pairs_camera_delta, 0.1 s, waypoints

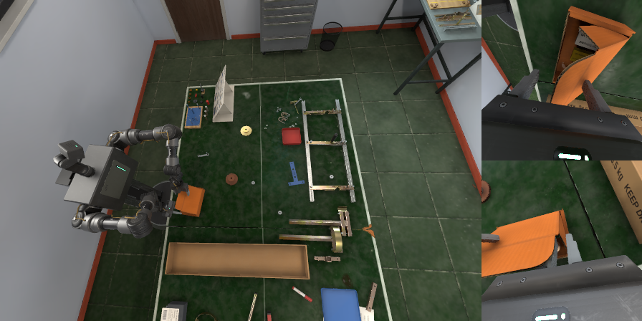R -438 368 1457, 64 36 68, -18 93 -33, 18. L -433 244 1483, -3 65 76, 99 13 -7, 84. Base. Camera 1584, -10 -37 -93

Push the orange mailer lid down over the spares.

R: position x=-18 y=+17 z=-23 rotation rx=+0.0 ry=-0.2 rz=+0.1 | L: position x=-1 y=-1 z=+1 rotation rx=+0.0 ry=+0.1 rz=+0.3 grip=-1 | base forward=+0 left=+0 turn_left=+0.0
